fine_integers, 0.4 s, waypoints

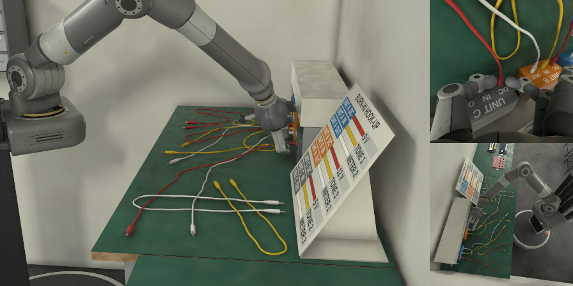R 727 -226 32, 54 15 -83, 49 75 45, 16, tips 0 -21 158, 30 121 160, 0 18 160, -30 125 157. Base. Camera -120 -1391 560, 43 83 -35, 89 -46 0
72738,-22553,3203,8606,24738,4555,1557,0,-2079,15789,3034,12090,16046,0,1808,15992,-3034,12487,15677,0,0,0

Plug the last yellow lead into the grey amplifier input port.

69857,-21543,4393,8912,24591,4454,1553,0,-2064,15796,3034,12508,15694,0,1788,15977,-3034,12549,15721,12,-1,-2
